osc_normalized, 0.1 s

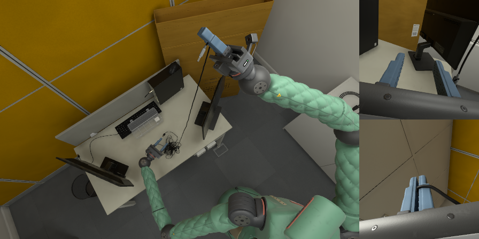R 465 518 1408, 12 72 69, 54 53 -65, 3. L 425 792 246, 87 -50 -4, -50 -87 0, 49. Camera 108 476 1830, 31 14 -94, 19 -98 -8

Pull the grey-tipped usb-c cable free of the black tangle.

[0.000, 0.000, 0.000, 0.000, 0.000, 0.000, 1.00, 0.000, 0.000, 0.000, 0.000, 0.000, 0.000, 0.11]
